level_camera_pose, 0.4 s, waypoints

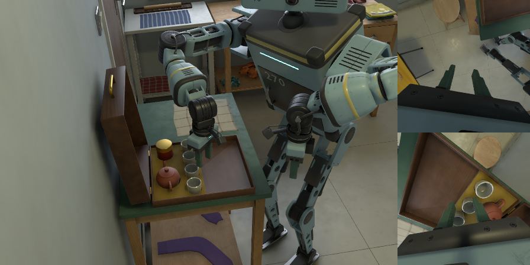R -33 888 1025, -3 100 3, -59 0 -81, 41. L 237 813 878, 0 100 1, 32 -1 95, 40. Base. Camera 998, -3 60 80, 100 6 0
R492722506497600503441500419041 L559703469500600501532499595040 B500500500

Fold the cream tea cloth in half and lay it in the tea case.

R504723507500600501438501422040 L545723474500600501563499578040
